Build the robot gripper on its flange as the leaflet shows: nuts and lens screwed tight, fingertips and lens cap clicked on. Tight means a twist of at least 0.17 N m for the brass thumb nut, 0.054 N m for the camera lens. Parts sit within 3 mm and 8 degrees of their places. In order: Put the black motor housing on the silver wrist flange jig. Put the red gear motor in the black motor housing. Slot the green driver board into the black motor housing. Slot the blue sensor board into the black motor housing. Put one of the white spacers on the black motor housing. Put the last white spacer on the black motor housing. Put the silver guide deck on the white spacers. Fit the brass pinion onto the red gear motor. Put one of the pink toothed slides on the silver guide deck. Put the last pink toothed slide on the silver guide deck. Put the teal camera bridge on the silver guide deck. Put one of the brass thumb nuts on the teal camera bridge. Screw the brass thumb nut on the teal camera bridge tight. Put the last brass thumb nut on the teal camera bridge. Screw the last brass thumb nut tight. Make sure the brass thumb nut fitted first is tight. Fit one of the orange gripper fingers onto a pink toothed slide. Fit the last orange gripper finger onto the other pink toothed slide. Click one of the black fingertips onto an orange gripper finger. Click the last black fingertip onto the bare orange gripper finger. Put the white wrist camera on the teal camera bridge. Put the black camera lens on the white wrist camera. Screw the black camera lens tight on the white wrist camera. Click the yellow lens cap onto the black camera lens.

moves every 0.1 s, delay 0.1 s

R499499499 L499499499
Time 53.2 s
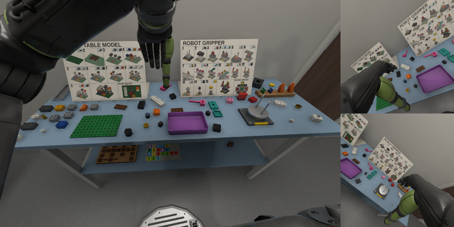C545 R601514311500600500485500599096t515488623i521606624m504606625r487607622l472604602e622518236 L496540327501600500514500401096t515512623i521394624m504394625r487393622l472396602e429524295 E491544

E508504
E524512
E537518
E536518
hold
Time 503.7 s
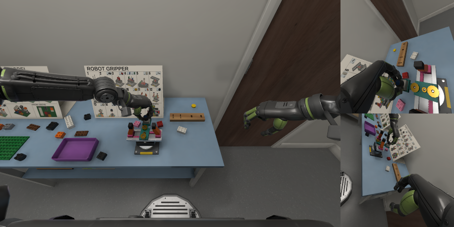C550 R576592306500600501424499565037t515521624i524573626m506573625r490540566l479539560e633552226 L472610338500600501414501449017t515470624i524438625m506438625r490457557l478459553e391534288 E500549

L498501498499530500500
L499501498499533499500t500494498
L499501499499537499500t500495499i499504499
L499501499499543500500t500496499i499503499e520520520
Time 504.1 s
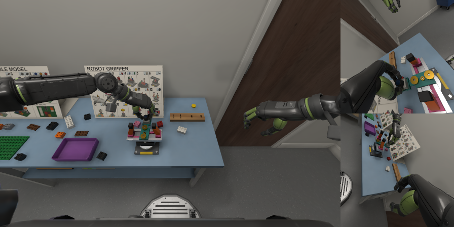C550 R576592306500600501424499565037t515521624i524573626m506573625r490540566l479539560e633552227 L472610338501600502400501495016t515469624i524437625m506438625r490458557l478458551e391546291 E500549

L499501499499550500500r500500501l501501501
L499501499499553500500m500503499e538513529
L499501499498554500500t499496499
Re500499500 L499501499499554500500e549503527
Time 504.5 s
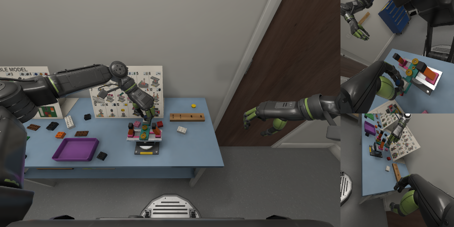C550 R576593306500600501424499565037t515521624i524573626m506573625r490540566l479539560e633552226 L472611338501600501425500566017t516469624i523437625m506439625r490458557l479459552e406553302 E500549

L500501499499553501500t499494499m500504499
L500500499499554501500t499493498i500504499r500500499l500500499
L499500499499552501500t499492498i500505499r500499499l500499499e544499514
L499500499499546501500t499493498
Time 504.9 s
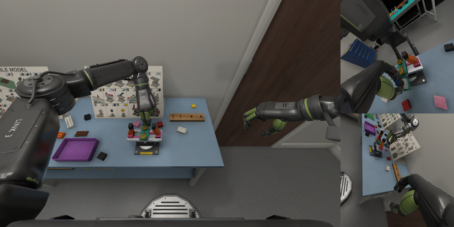C550 R576593306500600501424499565037t515521624i524573626m506573625r490540566l479539560e633552226 L472611338502600500494500600016t515469624i524438625m506439625r490458557l478459552e425552309 E500549

L500500498500537501500t499494498i499504499e525492505
L499500498500521501500t499496499i499503500m500503499
Lt498497499i499502499r500501501l500501501
L499500499m501502499r500501502l500501502
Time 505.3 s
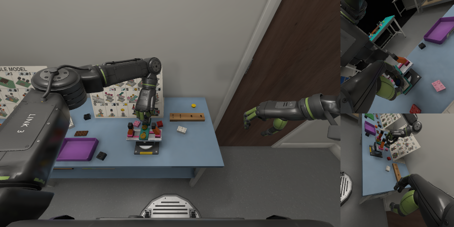C550 R575592306500600501424499565037t515521624i524573626m506573625r490540566l479539560e632552227 L472610338501600499528500596017t516470624i524437625m506439625r490457557l478458551e430549311 E500549

Lt498498499i500502499m501501499
Lt498497500r500501502l501501502
Lt498492498i500504499m500504499
Lt499493498m500503499r499500500l501500500
Lt500498499i500501500m500501500r500499499l500499499
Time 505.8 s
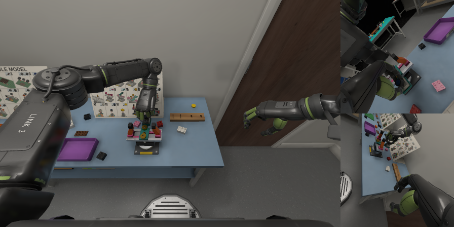C550 R575592306500600501424499565037t515521624i524573626m506573625r490540566l479539560e632552227 L472610338500600499528501596016t515470624i524437625m506439625r490459559l479460554e431550311 E500549

Lt500502500i500498500m500498500
Lt500504500i500496500m500496500
Lt500505500i500495500m500495500
hold
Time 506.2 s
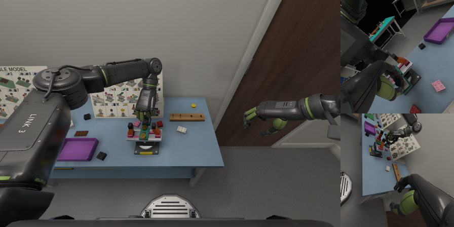C550 R575592306500600501424499565037t515521624i524573626m506573625r490540566l479539560e633552226 L472610338500600499528501596022t515472624i524435625m506436625r490458558l478459553e431550311 E500549

Lt500501500m500496500r500501501l500501501
Lt500501500m500497500r500502504l500502504
L499499499500495500500i500499500r500501505l500501503
L499499499500477500500r500501504l500500503
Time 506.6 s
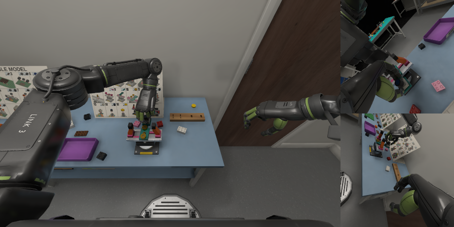C550 R575592306500600501424499565037t515521624i524573626m506573625r490540566l479539560e633552226 L472610338500600499527501596028t515475624i524432625m506432625r491459561l478460555e431550310 E500549

Re500500500 L498499499500458500500m500499500l500500502e476502495
L498499499501450500500r500500502
L498499498501450500500l500500502
Re499500501 L499499497500455499500r499500502e462500486
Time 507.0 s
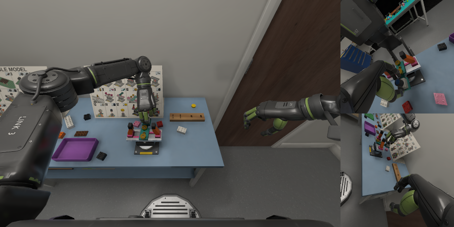C550 R575592306500600501424499565037t515521624i524573626m506573625r490540566l479539560e633552226 L472611338500600500468500595030t515475624i524431625m506430625r491460564l478460558e417551307 E500549

L499498498500464499500l501501501
L500498499500480499500r500500501l501501501
L500498499500493499500
hold
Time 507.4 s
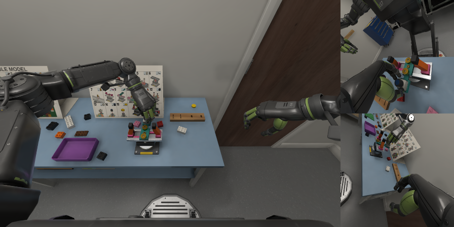C550 R576592306500600501424499565037t515521624i524573626m506573625r490540566l479539560e633552226 L472610338501600500431501572030t515475624i524431625m506430625r490460566l479461559e409551304 E500549

hold
Lt500497500i500504500m500504500
hold
L498500499i500504500m500504500
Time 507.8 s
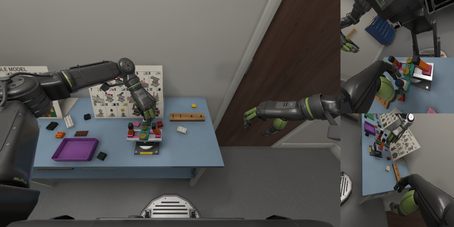C550 R576592306500600501424499565037t515521624i524573626m506573625r490540566l479539560e633552226 L472610338501600500431501572027t515474624i524433625m506432625r490460566l479461560e409551303 E500549

Lt500498501i499503500m500504500
Lt500498501
Lt500497500
Lt500491498i499505499m500505499r500500499l500500499
